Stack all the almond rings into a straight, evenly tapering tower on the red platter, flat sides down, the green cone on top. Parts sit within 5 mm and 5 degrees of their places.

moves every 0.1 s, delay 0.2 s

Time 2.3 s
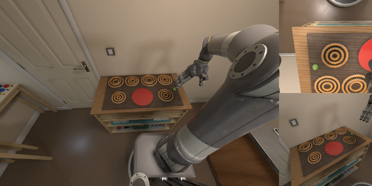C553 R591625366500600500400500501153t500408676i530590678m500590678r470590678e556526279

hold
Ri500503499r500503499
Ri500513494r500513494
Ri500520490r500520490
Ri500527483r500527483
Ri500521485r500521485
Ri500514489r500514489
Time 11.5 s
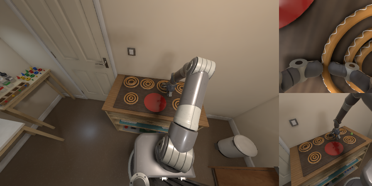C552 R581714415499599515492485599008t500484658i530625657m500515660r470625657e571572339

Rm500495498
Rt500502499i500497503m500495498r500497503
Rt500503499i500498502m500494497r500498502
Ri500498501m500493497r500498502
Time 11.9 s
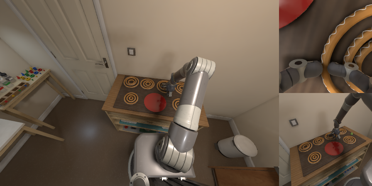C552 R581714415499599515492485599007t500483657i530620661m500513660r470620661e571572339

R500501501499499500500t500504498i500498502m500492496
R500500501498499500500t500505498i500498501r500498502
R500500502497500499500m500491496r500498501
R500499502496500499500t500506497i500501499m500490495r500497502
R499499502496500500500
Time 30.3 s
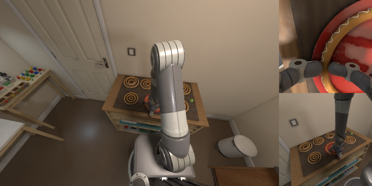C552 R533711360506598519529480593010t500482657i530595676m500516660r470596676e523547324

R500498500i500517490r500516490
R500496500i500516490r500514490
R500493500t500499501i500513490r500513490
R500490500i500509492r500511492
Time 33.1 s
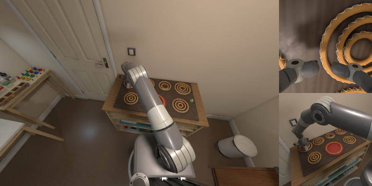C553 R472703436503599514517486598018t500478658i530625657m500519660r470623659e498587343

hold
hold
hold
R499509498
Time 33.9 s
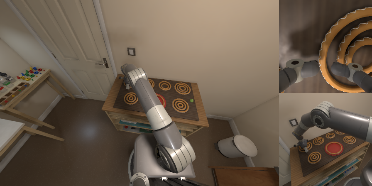C553 R471709436502599514517485597018t500478658i530625657m500519660r470623659e497591344

R500508500
R500507500
R500504500
hold
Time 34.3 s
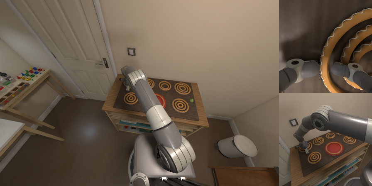C553 R471714436502599514517485597018t500478658i530625657m500519660r470623659e497595345

hold
Rt500504500m500496500r500502498
Rt500505500m500495500
Rm500495500
R501501500t500504500m500495500
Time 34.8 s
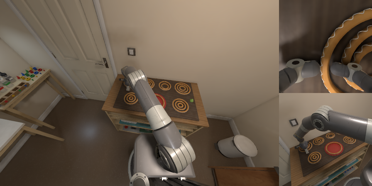C552 R471714436502599515517485597014t500480658i530625657m500517660r470622659e496595345

Rm500495500
Rt500500499m500497498
Rt500501499i500496503m500496497r500500499
R501501501t500503499i500494505m500494497r500499501
Rt500503499i500493505r500499501
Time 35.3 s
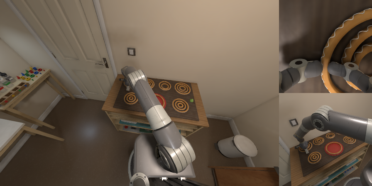C552 R471714436502599515517485597007t500483658i530625657m500513661r470622660e497595345

Ri500494504
R500501500t500504498i500495504m500493497r500499501
hold
R500500500499499500500t500505498i500496503m500492496r500497502
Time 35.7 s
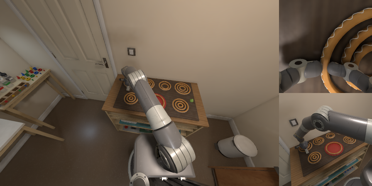C552 R471714436502599514517485597007t500483657i530617663m500513660r470620661e497596346

R500500501498499500500i500495504m500491496r500497502
R500499502497500501500t500506497i500495504m500491495
R500499502496500501500t500507497i500495503m500490495r500495504
R501499501496500500500m500489494r500493505
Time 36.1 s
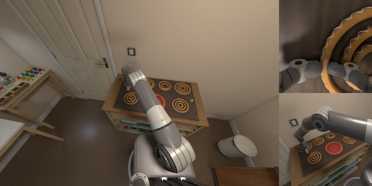C552 R471714436502599513517487598006t500483658i530613666m500512660r470616664e497597346

R501500502495500500500
R500500502494500501500t500508496i500493504m500487493r500497502
R501501502494500501500i500493504m500486492r500496502
R501502501495500501500t500509495i500493504r500495503
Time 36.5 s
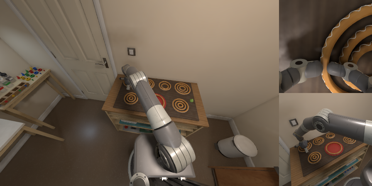C552 R471713438501600509517491598006t500484658i530610668m500512660r470612667e499601348

R500503500495500500500m500485491r500494503
R500503499495500500500t500510494i500494504m500484491r500493504
Ri500494504m500483490r500492505
Rt500511494i500493504r500492505
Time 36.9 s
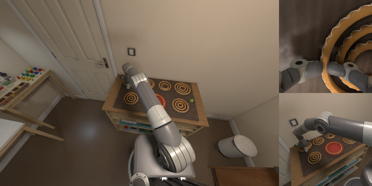C552 R471711439501600505517495598005t500484658i530607669m500512660r470609669e500605349

Ri500492505r500492505
hold
Ri500491504m500482489
R501504497i500493504
R501502498496500500500
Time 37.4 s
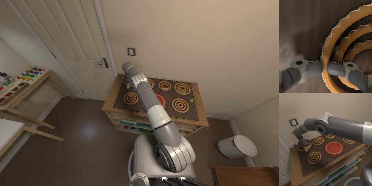C552 R471711440500600505517495598005t500484658i530604672m500512661r470606671e500605349

R500499498497500500500i500491504
R500496498499500500500i500493503
R500493498501500500500
R500490499502500499500i500496502r500497501
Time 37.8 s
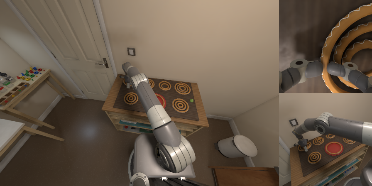C552 R471710440501600505517495598005t500484658i530601673m500512661r470603673e500605349

R500487499504500499500
R500486499506500499500
R500484499506500499500r500497501
R501484498505500499500
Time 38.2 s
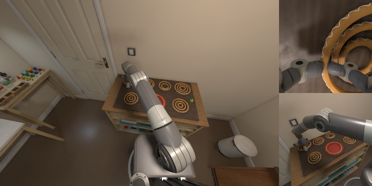C553 R471706439501600509517491598005t500484658i530595676m500512661r470598675e499598347

R506486492503500499500
R513488485502500499500
R520490477502500500500
R526493470503500500500
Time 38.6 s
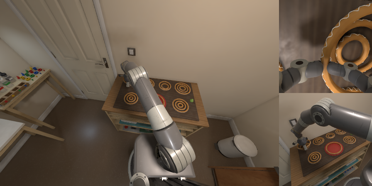C553 R472700437503599516517484597005t500484658i530594676m500512661r470596676e498586343

R531496464
R534497461
R535499460500499499500
R536500460
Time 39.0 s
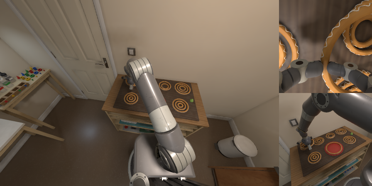C552 R483697425503598520516480597005t500484658i530594676m500512661r470595676e502569335

R535500460
R535500460499499500500
R535500460
R535500460
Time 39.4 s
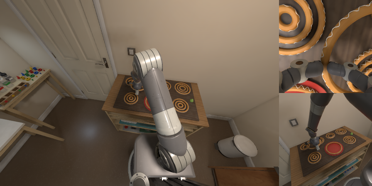C552 R499696407503598521515479597005t500484658i530594676m500512661r470595676e509555328

R535501460
R535501461499499500500
R535502461
R535502461
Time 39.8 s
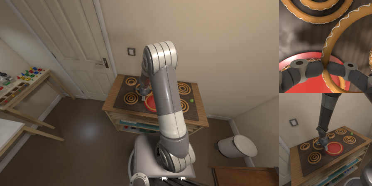C552 R514697389503598520514479597005t500484658i530594676m500512661r470595676e518546322

R533502461
R531503464
R527504470500499499500
R522505476
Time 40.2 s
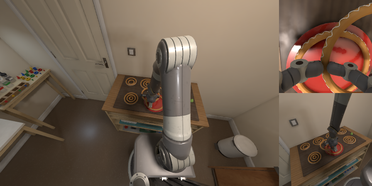C553 R529698372502598520513480597005t500484658i530594676m500512661r470595676e528540316

R515505484
R509505490
hold
R501501499
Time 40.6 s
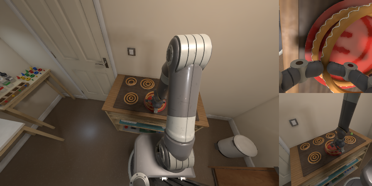C552 R539700361503598520512479597005t500484658i530594676m500512661r470595676e535538315

R500500500
hold
R500501500
R500506500
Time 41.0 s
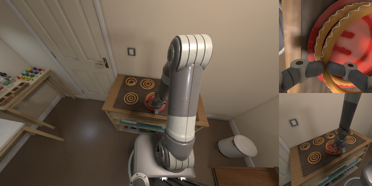C553 R540701360503598520512480597005t500484658i530594676m500512661r470595676e535539315

R500512500
R500514501
R500513500
R500509499
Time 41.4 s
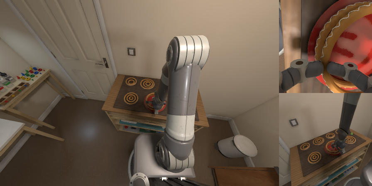C552 R540703360503598520512480597005t500484658i530594676m500512661r470595676e535541318

R500506499t500508496m500485491
R500503500t500503498m500495497
R500500500t500499500m500501500
Rt500498500m500502500
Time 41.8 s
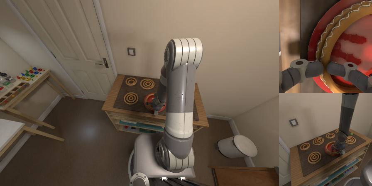C553 R540708360503598520512480597005t500484658i530594676m500512661r470595676e535544322

Rt500496500m500503500
Rt500495500m500504500
Ri500514492m500506499r500514492
Ri500520489m500504499r500517491
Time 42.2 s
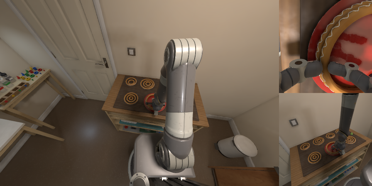C552 R540708360503598520512480597009t500482658i530594676m500514661r470595676e535544322

R500498500i500520488r500516490
R500495500i500517489r500515490
R500492500i500511491r500513490
R501488500i500507494
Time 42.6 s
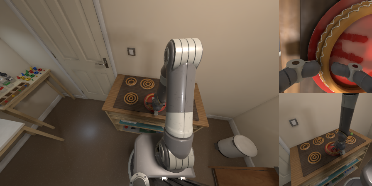C553 R540708360503598520512480597017t500479658i530612666m500519660r470611668e535544322

R505485502i500504497
R510483505r500504496
R519484512
R530487518
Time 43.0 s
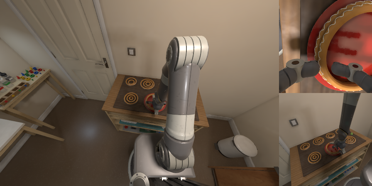C552 R541703360503598520512480597018t500478658i530624657m500519660r470621661e536540317

R539492523499500501500
R544495525499499501500
R545498526
R545500526500499500500
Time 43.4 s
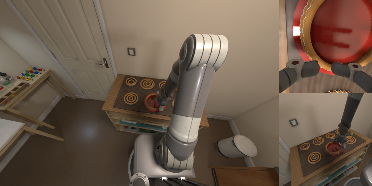C552 R553697367502598520512480597018t500478658i530625657m500520660r470621660e547539314

R545501526499499500500
R546502527
R546503527499500500500
R545503526
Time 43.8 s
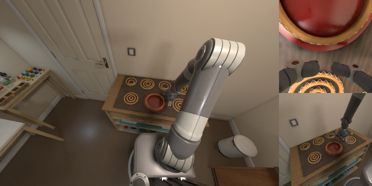C552 R573697379502598518510482598018t500478658i530625657m500520660r470621660e562544317

R545503526499500500500
R545504526499499500500
R545505526
R545505526
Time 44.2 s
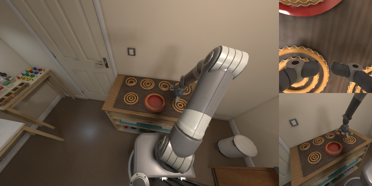C552 R593698390501599516510484598018t500478658i530625657m500520660r470621660e575552321

R543504525500499499500
R542505524
R536506521
R529506517
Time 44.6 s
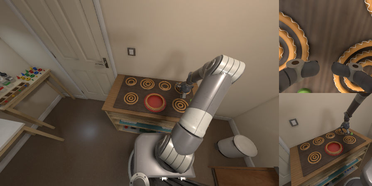C552 R613700401501599514509486599018t500478658i530625657m500520660r470621660e585564326

R519505512
R511505507
R506504503
hold
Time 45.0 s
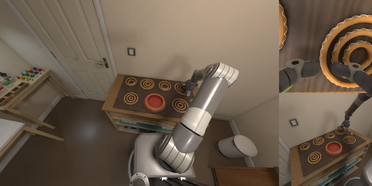C553 R626703409501599514508486599018t500478658i530625657m500520660r470621660e591574329

hold
hold
hold
R500508500
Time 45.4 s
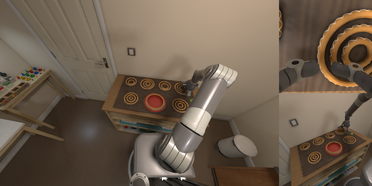C553 R628704410501599515508485599018t500478658i530625657m500520660r470621660e591576329

R499517500
R499519500
R499515500
R500510499
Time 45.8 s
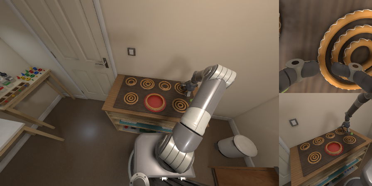C552 R628708410501599515508485599018t500478658i530625657m500520660r470621660e592578330

R499507497
R499504494
R499503491
R499501490
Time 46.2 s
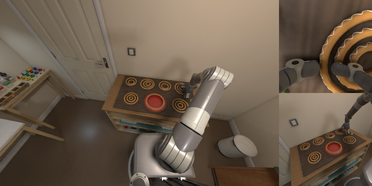C553 R628713409501599515508485599018t500478658i530625657m500519660r470621660e593581331

R499500491
R500500495
hold
R500502502
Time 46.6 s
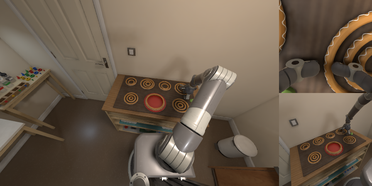C552 R627713405501599515508485598018t500478658i530625657m500520660r470621660e593578330

R500503504t500504500m500495500r500504496
R500502503t500505500
R500502502m500495500
Rt500503501m500500499
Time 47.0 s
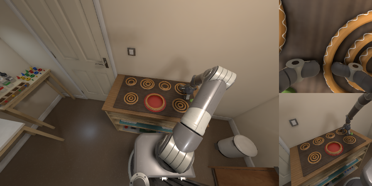C552 R627714406501599515508485599017t500479658i530625657m500519660r470621660e593579330

Rt500503501m500501500
Rt500503500
Rt500499500m500499500
Rt500501499i500498501m500495498r500503497
Ri500497503r500501499
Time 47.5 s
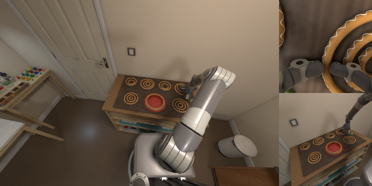C552 R627714406501599515508485599008t500485658i530625657m500516660r470620661e593580331

Ri500496503m500495498r500501499
Rt500502499i500494505r500501499
Ri500495504
Ri500496503
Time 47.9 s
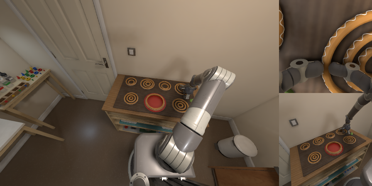C552 R627714406501599515508485599007t500485657i530621661m500515660r470618663e593580331

Ri500496503m500494498r500502498
R500500501499500500500t500503498i500496503m500494497r500501499
R500500501498500501500i500496503m500493497r500501499
R500499501497500501500t500504498i500496503m500492496
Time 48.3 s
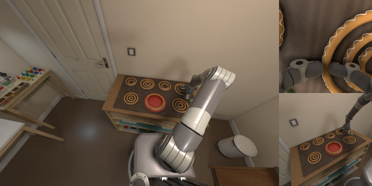C552 R627714406501599515508485599007t500485657i530615665m500515660r470615665e593580331

R500499502496500500500t500505498i500496502r500502499
R500499502496500500500i500496502m500491496r500501499
R500499502495499500500t500506497i500495503m500490495
R500499502494499500500t500507497i500494504r500499501
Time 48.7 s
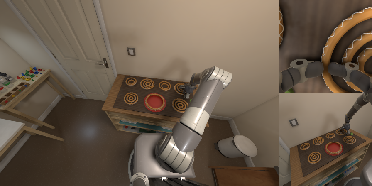C552 R627714407501599510509490599006t500485657i530612667m500514660r470615665e592581332

R500500503494500500500t500508496i500494504m500489494r500495503
R500501503495500500500i500493505m500488494
R500501502496500500500t500508495i500492505m500487493
R500502501496500500500t500509495i500492505m500486492r500493505
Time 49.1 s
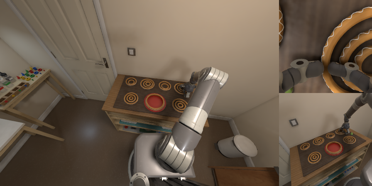C552 R628712408500600505508495600006t500485658i530610668m500514660r470613667e591584335

Rm500485492r500492505
Rt500510494i500492505m500484491r500492505
hold
Rt500511494i500492504m500483490r500492504
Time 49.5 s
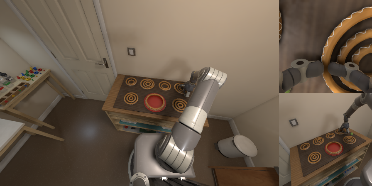C552 R628711409500600505508495600005t500485658i530607670m500514660r470609669e591585335

hold
R499503498i500492504r500492505
R499500498i500492505r500492505
R499497499498500500500
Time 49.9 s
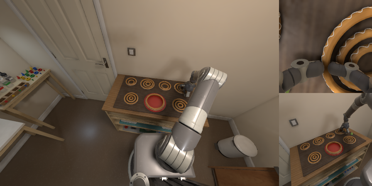C552 R628711409500600505508495600005t500486658i530606671m500514660r470607670e591584335

R500495499499500500500i500491504m500482489
R500493499501500500500i500495502r500495502
R500490500503500500500i500496501r500497501
R500487500504500500500i500498501r500497501
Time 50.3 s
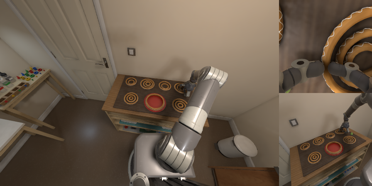C553 R628709409500600505508495600005t500486658i530597675m500514661r470600674e590583335

R500485500506500499500r500496501
R500485499506500499500
R499484498505500500500
R493486495504500500500e502483487
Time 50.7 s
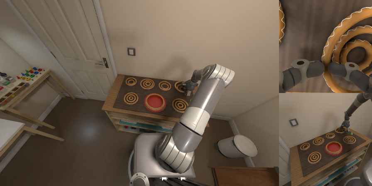C553 R628704409501599513508487599005t500486658i530595676m500514661r470595676e590577331

R485489491
R475491486502501500500
R466492482503501500500
R460494478
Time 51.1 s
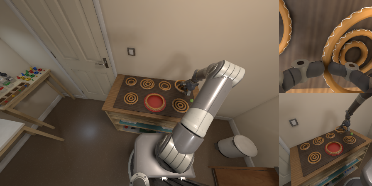C553 R623698406502598517508483598005t500486658i530595676m500514661r470594676e590569326

R457496476
R456497475
R456497475500501501500
R456497475
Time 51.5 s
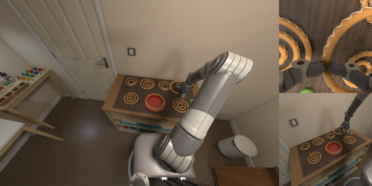C553 R605696397502598520509480598005t500486658i530595676m500514661r470594676e582557321

R455498475
R455499475
R455499475500501500500
R455499475
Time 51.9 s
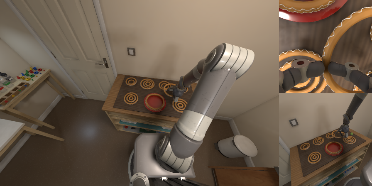C553 R585695386502598520510480597005t500486658i530595676m500514661r470594676e571547317

R455499476
R456500476499501500500
R456500475
R457501476
